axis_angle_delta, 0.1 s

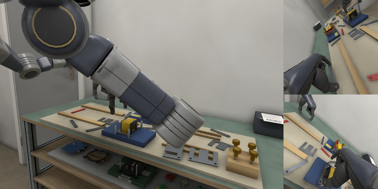R 393 -129 115, 0 0 -100, 100 1 0, 46, tips 15 5 124, 15 89 126, 6 44 74, -10 40 66, -21 39 60. L 628 152 65, -1 0 -100, -18 98 0, 42, tips 15 -8 125, 16 -86 126, 6 -44 63, -10 -43 56, -22 -42 51. Base. Camera -162 -511 329, 86 45 -23, 47 -88 4

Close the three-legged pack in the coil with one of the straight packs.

right position: 0.2 -1.0 0.1; rotation: 0.00 0.03 1.00 2.5; gripper: 4.6; thumb: 0.0 -0.1 0.0; index: -0.1 0.0 0.0; middle: 0.0 -0.1 0.0; ring: 0.0 0.0 0.0; little: 0.1 0.0 -0.1
left position: -0.6 -0.9 0.7; rotation: -0.01 -0.28 0.96 1.6; gripper: 2.7; thumb: 0.1 -2.2 -0.2; index: 0.1 2.2 -0.2; middle: 0.0 0.0 0.0; ring: 0.0 0.1 0.0; little: 0.1 0.0 0.0
base: 0.0 0.0 0.0
